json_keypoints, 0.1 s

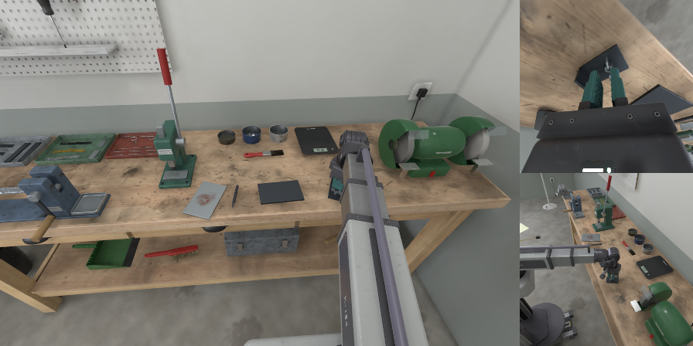R 610 -156 53, 0 0 -100, -71 70 0, 16. Base. Camera 38 165 653, 73 -4 -68, -6 -100 0
{"arm": {"points": [610.2, -155.6, 173.2, 622.9, -168.4, 53.2, 597.3, -143.0, 53.2]}, "base": [0.0, 0.0, 0.000]}

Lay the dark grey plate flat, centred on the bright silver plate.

{"arm": {"points": [610.0, -155.4, 189.8, 622.5, -168.2, 69.8, 596.9, -142.9, 69.9]}, "base": [0.2, 0.0, 0.000]}
